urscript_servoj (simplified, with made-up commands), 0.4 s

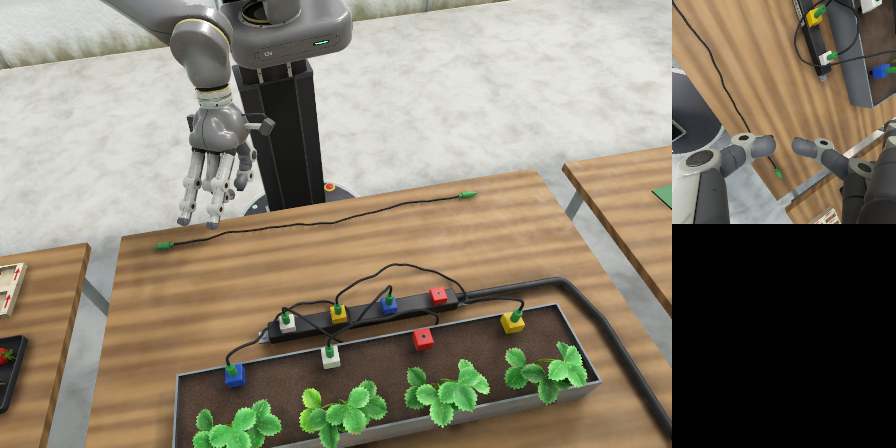R joints 95 71 86 136 105 -74 -78, 472 -179 1016, 31 -8 -95, 77 -57 29, 18, tips 0 -22 158, 30 124 157, 0 20 160, -30 122 160. Torso joints 873. Base. Camera 1091 -137 1621, -61 15 -78, 30 95 -5
servoj([1.6508, 1.2329, 1.4985, 2.3779, 1.8345, -1.2992, -1.3689])
rq_move(224)
set_thumb([0.000, -0.022, 0.158])
set_index([0.030, 0.124, 0.157])
set_middle([0.000, 0.020, 0.160])
set_ring([-0.030, 0.122, 0.160])
set_torso([0.873])
set_base([0.000, 0.000, 0.0000])

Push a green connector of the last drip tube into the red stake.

servoj([1.7120, 1.2487, 1.4150, 2.2775, 1.8874, -1.4177, -1.7178])
rq_move(225)
set_ring([-0.030, 0.125, 0.156])
set_base([0.000, 0.000, 0.0001])
